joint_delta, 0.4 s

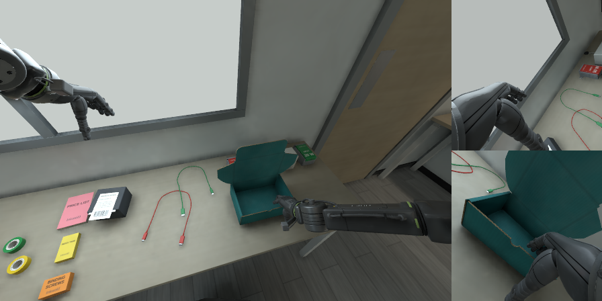R joints 75 56 -122 115 12 -43 88, 439 -203 76, -1 0 -100, 97 26 -1, 81, tips 13 -10 103, 18 89 104, 3 90 105, -11 90 102, -24 88 86. L joints 153 75 -132 119 88 -73 42, 466 326 472, 0 0 -100, -100 0 0, 81, tips 13 10 103, 18 -89 104, 3 -90 105, -11 -90 102, -24 -88 86. Torso joints 790. Base. Head 2 44. Camera 135 3 714, 71 2 -70, 3 -100 0

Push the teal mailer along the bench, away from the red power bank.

R464501502474447512532500t500500500i500500500r500500500
